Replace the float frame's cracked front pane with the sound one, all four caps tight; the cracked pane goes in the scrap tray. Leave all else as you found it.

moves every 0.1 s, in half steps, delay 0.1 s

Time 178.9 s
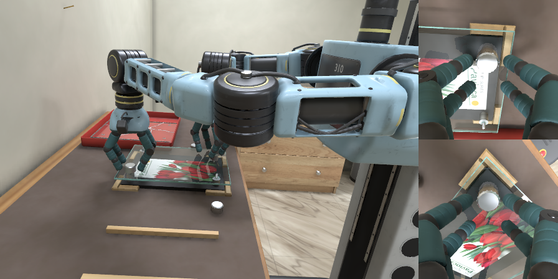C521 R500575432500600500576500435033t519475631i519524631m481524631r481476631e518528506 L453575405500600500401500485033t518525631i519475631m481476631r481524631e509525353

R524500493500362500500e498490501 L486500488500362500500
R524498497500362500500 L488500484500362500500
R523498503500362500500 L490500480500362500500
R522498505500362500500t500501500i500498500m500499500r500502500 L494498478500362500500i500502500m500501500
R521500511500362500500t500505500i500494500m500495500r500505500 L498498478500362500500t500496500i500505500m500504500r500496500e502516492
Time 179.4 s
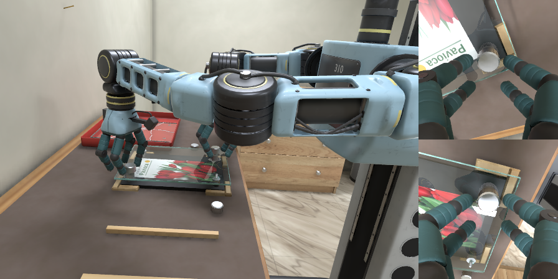C521 R505575431500600500594500535033t519475631i519524631m481524631r481476631e518526506 L449575402500600500466500406033t518525631i519475631m481476631r481524631e509525355

R518500515500362500500 L503498477500362500500i500505500e502514485
R513500513500392500500t500505500i500494500m500495500r500505500 L506498483500392500500t500496500i500505500m500504500r500496500e502512487
R509498507500438500500t500505500m500495500r500504500 L504500488498438501500t500496500i500505500m500504500r500496500
R501498497500506500500t500502500i500495499m500496499r500504499 L503500501500506500500t500496500m500504500r500496500
R494498490500570500500t500506497i500488495m500490496r500511496 L499500510500570500500t500497499i500506498m500505499r500495499
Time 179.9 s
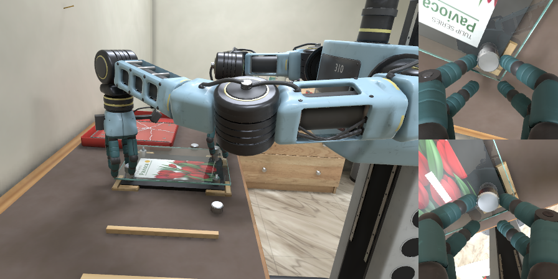C521 R508575434500600500541500591022t519481631i519519632m481518631r481482631e519525509 L449575399500600500543500410022t518520631i519481631m481481631r481519631e510527352

R489500486500614500500t500511495i500480491m500484493r500517492 L500498519500614500500t500493497i500513495m500511496r500489496
R486500485500632500500i500480491m500485493r500516493e491502485 L503498521500632500500t500489496i500520492m500517493r500483493
R483498487501638502500t500512496i500479491m500488495r500512495 L508498521501638502500t500489496i500519492r500486494
R480496491501638502500m500493498r500507498 L511498519501638502500t500487496i500520492m500511496r500490496
R479496496501638502500r500506498 L516498516500638500500m500507497
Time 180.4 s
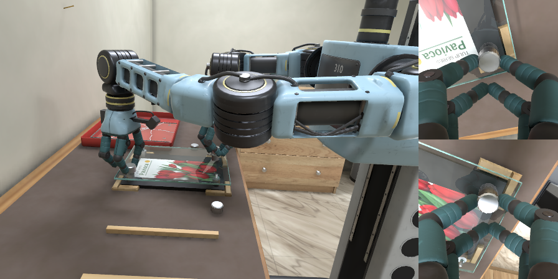C521 R505575431500600500596500526018t519483630i519517631m481507626r481495626e518526506 L449575403500600500458500409019t518519630i519483631m481494626r481506626e510526355

R479498501500638500500i500480492 L519498512500638500500
R481498507500638500500 L521498508500638500500
R483498510500638500500e504500507 L524498504500638500500
R485496514501638502500 L525498499500638500500
R489496516501638502500 L525498495500638500500
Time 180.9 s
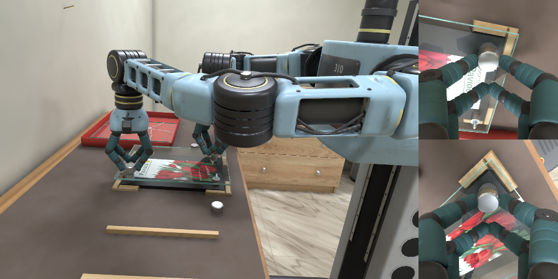C521 R500575433500600500570500428018t519483630i519517631m481506627r481494627e518528506 L453575406500600500400500493019t518518630i519483631m481494627r481507627e509525354

R493498520500638500500 L523498491500638500500
R498498520500638500500 L520498486500638500500
R502498522500640500500 L517498483500638500500
R508498521502638499500e511500519 L514498480500638500500
R511496519500638500500 L510498478500638500500
